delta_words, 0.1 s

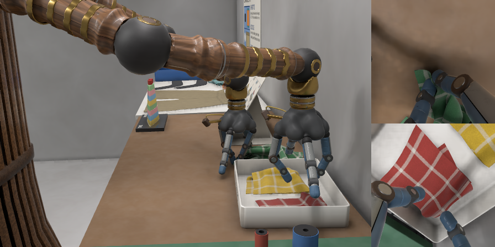R 275 418 1013, 0 100 0, 100 0 -4, 40, tips 0 -30 179, 146 0 157, 0 30 179, -146 0 158. L 156 500 1381, 0 100 0, -87 0 49, 0, tips 0 12 182, 126 0 173, -1 -6 182, -116 0 177. Base. Camera 522, -1 26 97, 100 4 0

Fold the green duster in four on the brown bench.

R right 0 close 1t500500500i500500500m500500500r500500500 L up 1 away 1t500468478i503500498m501542470r500500500 B500500500
